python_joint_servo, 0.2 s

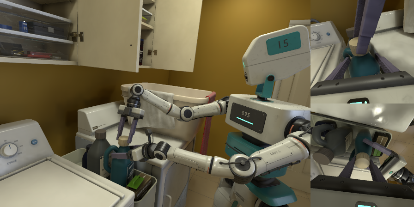R joints 77 -5 17 42 -2 -104 -50, 692 -184 130, 25 28 -93, -75 67 0, 54. L joints 64 -5 -64 45 -103 24 -26, 696 -190 59, 54 -75 -38, -81 -59 0, 102. Torso joints 390. Camera 813 627 510, -31 -93 -22, -95 30 8
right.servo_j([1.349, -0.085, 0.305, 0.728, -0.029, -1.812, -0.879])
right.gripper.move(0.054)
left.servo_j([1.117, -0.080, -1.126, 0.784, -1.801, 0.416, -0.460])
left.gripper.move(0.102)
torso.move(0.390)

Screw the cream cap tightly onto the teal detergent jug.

right.servo_j([1.359, -0.078, 0.306, 0.701, -0.028, -1.796, -0.882])
right.gripper.move(0.044)
left.servo_j([1.112, -0.093, -1.126, 0.748, -1.783, 0.430, -0.488])
left.gripper.move(0.093)
